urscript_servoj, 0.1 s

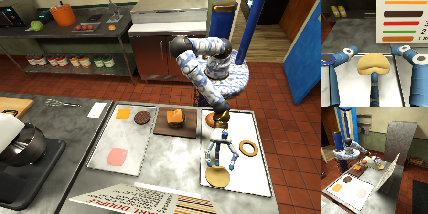R joints 48 63 56 123 13 -53 64, 658 -4 88, 90 0 -44, -22 -87 -45, 76, tips 0 -46 147, 40 23 146, -40 23 146. Torso joints 578. Base. Camera 924 -136 755, -62 -20 -75, -19 98 -10
servoj([0.8296, 1.1066, 0.9748, 2.1384, 0.2235, -0.9323, 1.1152])
rq_move(119)
set_thumb([0.000, -0.046, 0.147])
set_index([0.040, 0.023, 0.146])
set_middle([-0.040, 0.023, 0.146])
set_torso([0.578])
set_base([0.000, 0.000, 0.0000])

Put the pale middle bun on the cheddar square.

servoj([0.8196, 1.1197, 0.9711, 2.1121, 0.2148, -0.9267, 1.1148])
rq_move(148)
set_thumb([0.000, -0.036, 0.138])
set_index([0.032, 0.018, 0.138])
set_middle([-0.030, 0.017, 0.136])
